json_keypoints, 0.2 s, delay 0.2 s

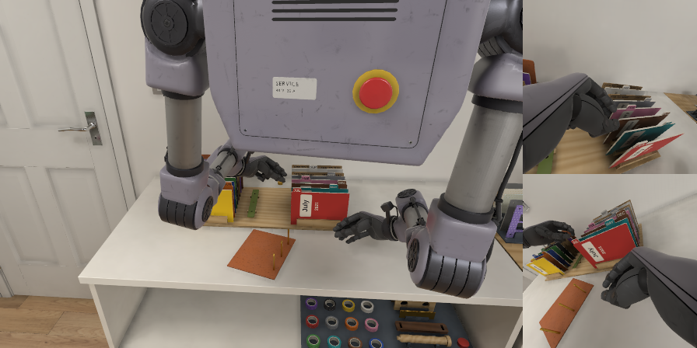R 353 -31 82, -19 86 -47, 98 13 -15, 4, tips 15 37 125, 21 57 125, 5 57 125, -12 57 122, -30 58 110. L 506 167 159, 13 -81 -57, -99 -15 -1, 12, tips 15 -33 125, 22 -60 126, 5 -60 125, -11 -40 66, -27 -38 59. Base. Camera -479 -27 690, 86 23 -46, 25 -97 -2
{"right": {"points": [375.2, -134.4, 139.0, 340.6, -32.8, 84.1, 364.6, -29.5, 80.5], "thumb": [15.1, 37.1, 124.6], "index": [21.3, 56.6, 125.3], "middle": [5.0, 56.5, 124.9], "ring": [-11.6, 56.9, 121.7], "little": [-30.3, 57.7, 109.5]}, "left": {"points": [490.8, 264.3, 226.6, 490.3, 164.2, 158.4, 522.1, 169.1, 158.7], "thumb": [14.8, -32.7, 124.7], "index": [21.6, -60.0, 125.7], "middle": [5.0, -59.7, 125.2], "ring": [-11.3, -40.2, 65.8], "little": [-27.1, -37.8, 59.3]}, "base": [0.0, 0.0, 0.000]}

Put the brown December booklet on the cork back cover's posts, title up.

{"right": {"points": [374.9, -134.7, 138.8, 340.3, -33.0, 84.0, 364.3, -29.7, 80.4], "thumb": [15.2, 37.1, 124.7], "index": [21.2, 56.7, 125.0], "middle": [5.0, 55.7, 124.9], "ring": [-11.9, 57.0, 121.7], "little": [-30.6, 58.1, 109.5]}, "left": {"points": [495.8, 264.5, 204.2, 498.0, 164.8, 135.8, 526.7, 169.6, 136.0], "thumb": [14.8, -34.7, 124.7], "index": [21.6, -59.0, 125.7], "middle": [5.0, -58.7, 125.2], "ring": [-11.3, -40.2, 65.9], "little": [-27.4, -37.7, 58.6]}, "base": [-0.1, 0.2, 0.000]}
